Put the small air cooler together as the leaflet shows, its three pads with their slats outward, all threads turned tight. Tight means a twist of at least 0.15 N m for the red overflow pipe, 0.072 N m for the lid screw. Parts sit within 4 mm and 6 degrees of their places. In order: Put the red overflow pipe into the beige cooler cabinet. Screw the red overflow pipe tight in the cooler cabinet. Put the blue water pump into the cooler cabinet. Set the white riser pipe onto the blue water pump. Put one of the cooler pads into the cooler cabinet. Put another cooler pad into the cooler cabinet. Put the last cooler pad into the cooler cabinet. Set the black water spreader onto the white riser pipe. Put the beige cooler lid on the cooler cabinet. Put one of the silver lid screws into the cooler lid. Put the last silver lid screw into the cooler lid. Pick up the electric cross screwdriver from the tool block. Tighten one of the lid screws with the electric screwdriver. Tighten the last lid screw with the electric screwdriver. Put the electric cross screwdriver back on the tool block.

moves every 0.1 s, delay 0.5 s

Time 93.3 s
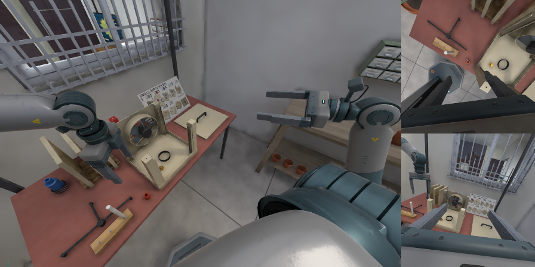C547 R557566355417523550549491586128e628624281 L429614316500600500494500600100e362523269

L500582499e509556510
L500575499501500500496e507556504
L500560499
L499545498
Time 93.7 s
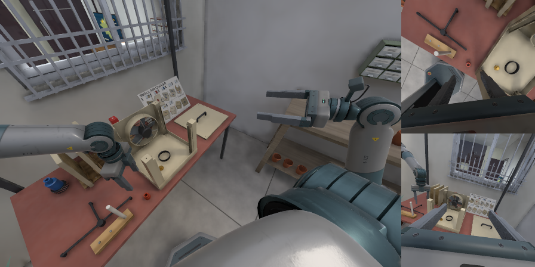C547 R557566355417523550549491586128e629623281 L428639316500600499494501600074e363539275

L500527499
hold
hold
L500502499
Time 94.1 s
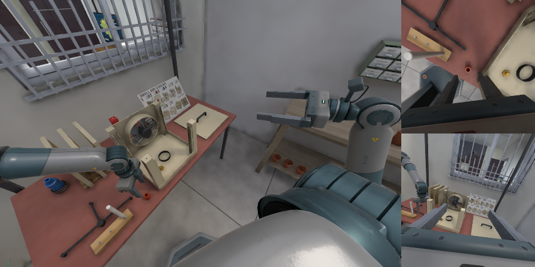C547 R557566355417523550549491586128e629624281 L429666316500600499495501600060e366558278

hold
hold
L500509499e499512496
L500517499e498523492
